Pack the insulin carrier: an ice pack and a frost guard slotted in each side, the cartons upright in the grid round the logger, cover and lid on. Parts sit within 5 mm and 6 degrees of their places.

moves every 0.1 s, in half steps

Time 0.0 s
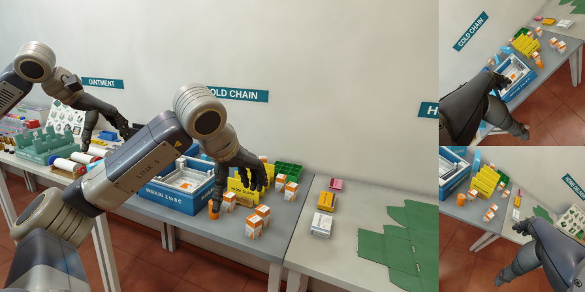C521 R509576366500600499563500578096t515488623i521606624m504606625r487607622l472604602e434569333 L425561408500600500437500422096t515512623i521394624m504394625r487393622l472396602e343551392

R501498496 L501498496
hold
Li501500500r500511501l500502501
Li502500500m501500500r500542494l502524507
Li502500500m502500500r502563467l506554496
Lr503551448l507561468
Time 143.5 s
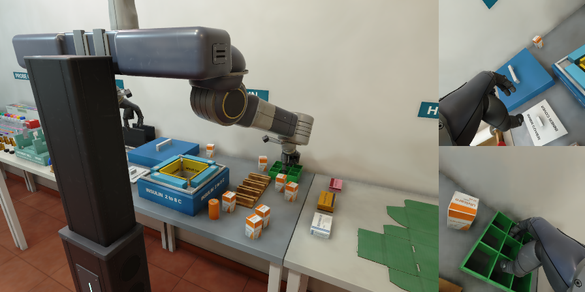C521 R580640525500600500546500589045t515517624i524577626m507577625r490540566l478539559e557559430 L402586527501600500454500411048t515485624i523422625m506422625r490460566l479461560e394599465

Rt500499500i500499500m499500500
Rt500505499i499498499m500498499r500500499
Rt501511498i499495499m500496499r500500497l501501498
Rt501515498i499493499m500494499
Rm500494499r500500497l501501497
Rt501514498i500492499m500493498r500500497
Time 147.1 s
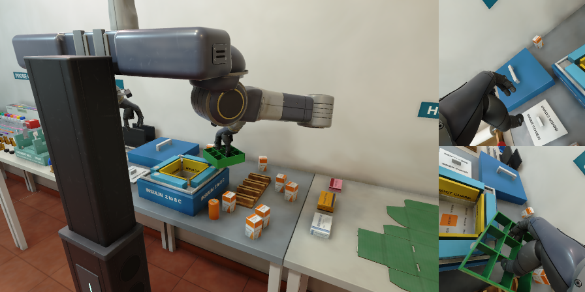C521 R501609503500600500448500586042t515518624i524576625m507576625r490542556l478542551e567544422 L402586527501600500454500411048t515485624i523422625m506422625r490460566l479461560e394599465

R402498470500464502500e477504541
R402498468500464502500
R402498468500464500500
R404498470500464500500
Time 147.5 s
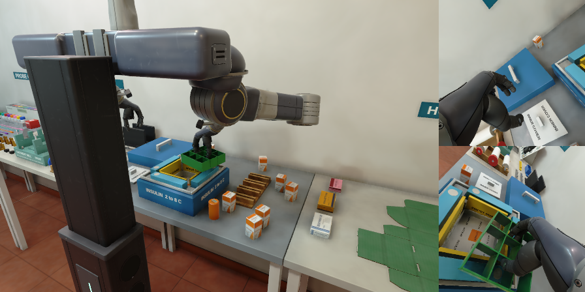C521 R480609497500600500427500568042t515518624i524576625m507576625r490542556l478542551e561545431 L402586527501600500454500411048t515485624i523422625m506422625r490460566l479461560e394599465

R407498471500464502500e462504548
R417500472500468502500
R438504480500478500500
R460508485500486500500
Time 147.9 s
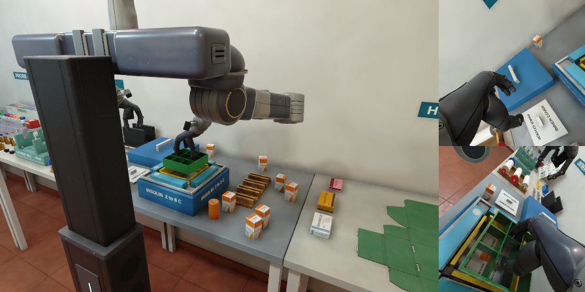C521 R464610492500600499414500551042t515518624i524576625m507576625r490542556l478542551e554546440 L402586527501600500454500411048t515485624i523422625m506422625r490460566l479461560e394599465

R481506491502492500500
hold
hold
hold
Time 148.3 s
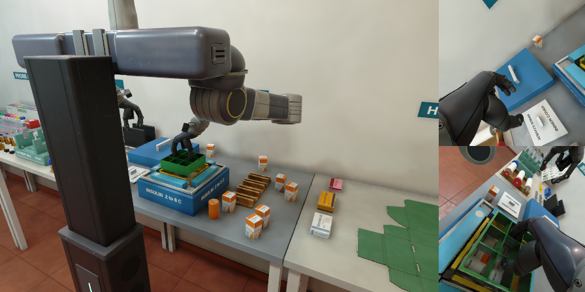C521 R462610492500600500413500549042t515518624i524576625m507576625r490542556l478542551e552547442 L402586527501600500454500411048t515485624i523422625m506422625r490460566l479461560e394599465

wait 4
R502498498
hold
hold
hold
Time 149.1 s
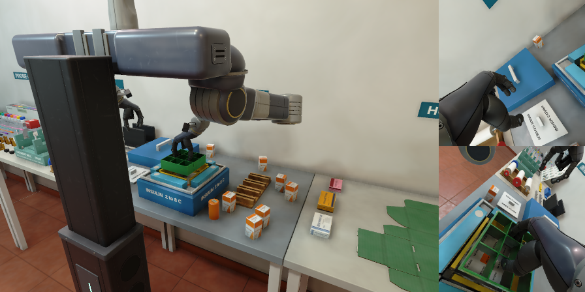C521 R462610492500600500413500549042t515518624i524576625m507576625r490542556l478542551e552547441 L402586527501600500454500411048t515485624i523422625m506422625r490460566l479461560e394599465

R501514496
R502528498
R504536499
R504538499e494518499
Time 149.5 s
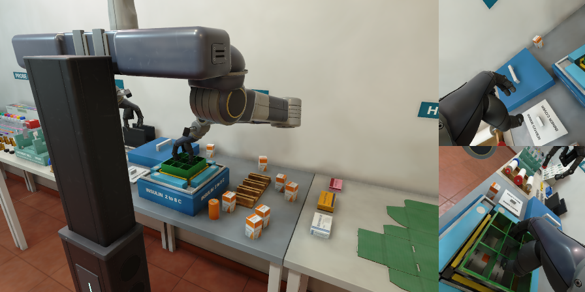C521 R463616492500600500413500549042t515518624i524576625m507576625r490542556l478542551e552550441 L402586527501600500454500411048t515485624i523422625m506422625r490460566l479461560e394599465

R502534498500500502500e494516499
R500530498e494514499
R500532498500502500500
R501536496
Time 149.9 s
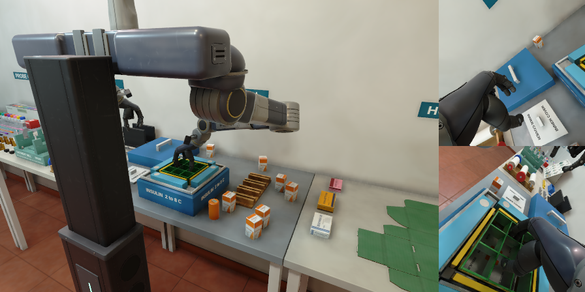C521 R463624492499600499413500550042t515518624i524576625m507576625r490542556l478542551e550554441 L402586527501600500454500411048t515485624i523422625m506422625r490460566l479461560e394599465

R501530496500500500500
R500522498
R500516498
R501514496
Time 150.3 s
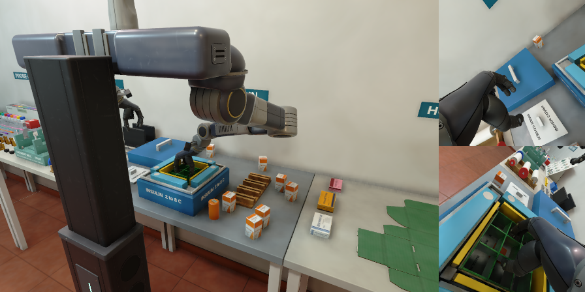C521 R463629492499600499413500550042t515518624i524576625m507576625r490542556l478542551e549557440 L402586527501600500454500411048t515485624i523422625m506422625r490460566l479461560e394599465

R500518498
R500522498
R501520496
R500512498
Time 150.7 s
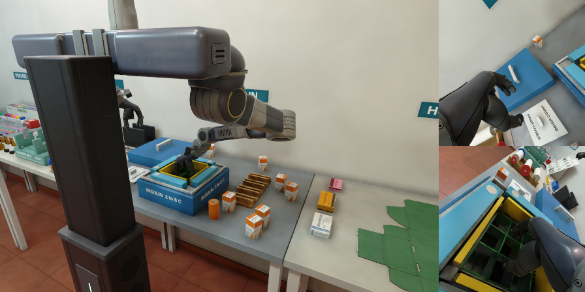C521 R463634492500600499413500549042t515518624i524576625m507576625r490542556l478542551e548560439 L402586527501600500454500411048t515485624i523422625m506422625r490460566l479461560e394599465

R500504498
hold
hold
R501502496t500507499i499496500m500497500
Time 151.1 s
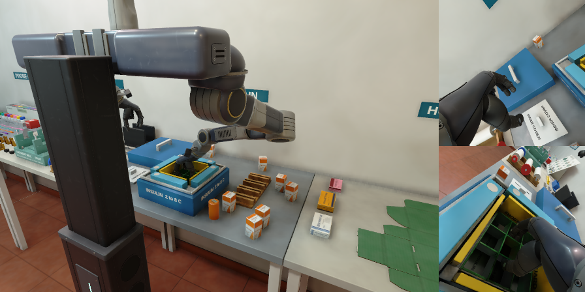C521 R463635492500600499413500550042t515518624i524576625m507576625r490542556l478542551e548560439 L402586527501600500454500411048t515485624i523422625m506422625r490460566l479461560e394599465

Rt500501500i500499500m500499500
R500502498t500498500i500501500m500501500
R500500498t500497500i500503500m500503500
R501486496t500497500i500504500m500504500e503488505
R500466498t500495500i500505500m500505500r500499502l500499501e509478506
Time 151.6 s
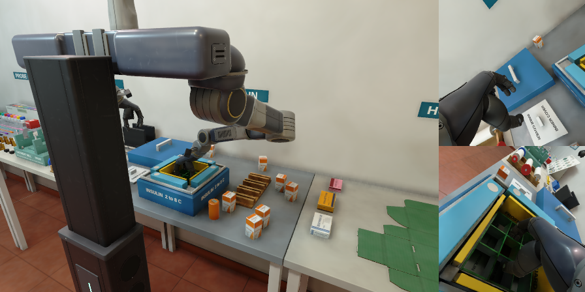C521 R463634492500600499413500550049t515515624i524579625m507579625r490542556l478542551e548560440 L402586527501600500454500411048t515485624i523422625m506422625r490460566l479461560e394599465

R500442498r501497503l501497503e513468506
R503424494t500498500r500499506l500499504e517458505
R511420480500496500500r500499504l500499503
R524428463500492500500m499500500r500500503l500501504
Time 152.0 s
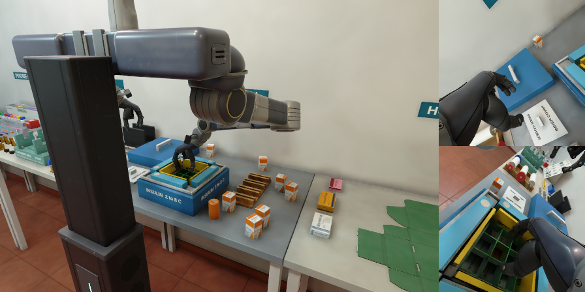C521 R464619491499600500413500549055t515512624i524582625m507582625r490540561l478540555e552551440 L402586527501600500454500411048t515485624i523422625m506422625r490460566l479461560e394599465

R540454442500488500500r500500502l501499504
R551482421500484500500t500501500i500499500r500500504l501499504e553486438
R555496414500482500500m500499500r500500502l500500502e550490429
R557500414500482500500m501500500r500500502l500500501e547492421
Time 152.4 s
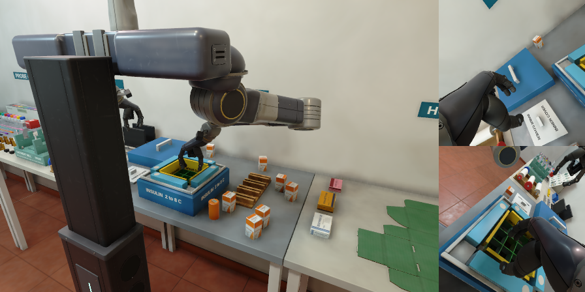C521 R474613476499600500408499539055t515512624i524581625m506582625r490540565l479539559e563548427 L402586527501600500454500411048t515485624i523422625m506422625r490460566l479461560e394599465

R557502414498482500500t500505500i499498500m500498500
R554502416498482500500t500502500r500500501
R554504416500482498500t500504500i500497500m500498500
R554510416500482498500t500499500i500499500e523488409
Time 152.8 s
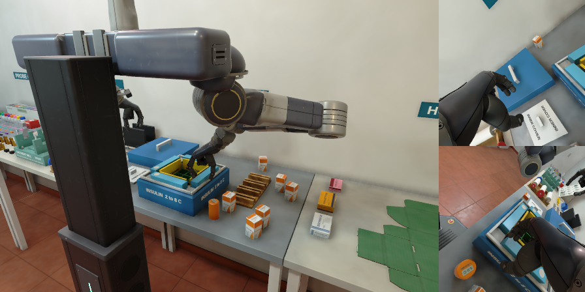C521 R486614457500600501403500526050t515515624i523579625m506580625r490540566l478539559e572546406 L402586527501600500454500411048t515485624i523422625m506422625r490460566l479461560e393599465

R549520425498484500500e515490417
R541528438498486500500t500499500e507498432
R524534463e500508462
R508534485498496500500e498514489
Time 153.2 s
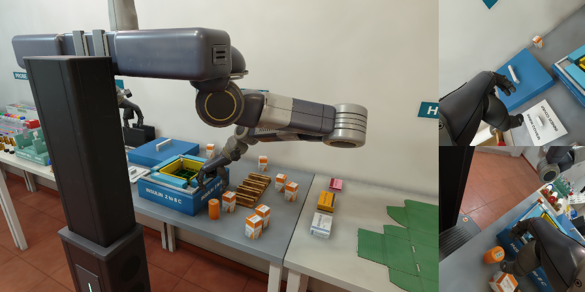C521 R495619444500600500401500517050t515514624i523579625m507580625r490540566l478539559e574546391 L402586526501600500454500411048t515485624i523422625m506422625r490460566l479461560e394599465

R502520498
R500506500
hold
hold
